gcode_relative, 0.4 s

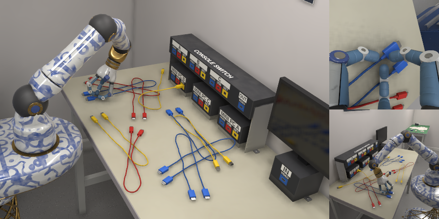R 369 253 12, -49 -2 -87, -47 85 25, 19, tips 0 -18 133, 15 9 133, -15 9 132. Base. Camera -122 -1173 909, 43 73 -53, 88 -47 7

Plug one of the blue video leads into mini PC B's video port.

G91 G1 X-3.0 Y-0.2 Z-8.0 A0.0 B0.0 C0.0 S19.5
